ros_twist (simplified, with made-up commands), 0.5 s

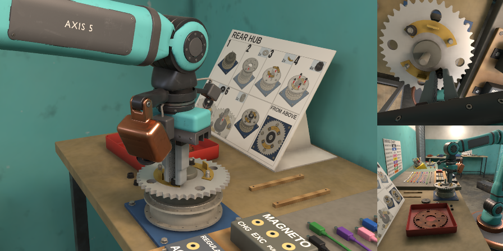R 499 139 103, 0 0 -100, 47 -88 0, 12. Base. Camera 180 -513 438, 44 84 -32, 89 -47 0

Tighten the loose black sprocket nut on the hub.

twist: {linear: {x: 0.000, y: 0.002, z: 0.008}, angular: {x: 0.01, y: 0.00, z: 2.06}}
gripper: {position: 0.027}
cmd_vel: {linear: {x: 0.000, y: 0.000}, angular: {z: 0.000}}
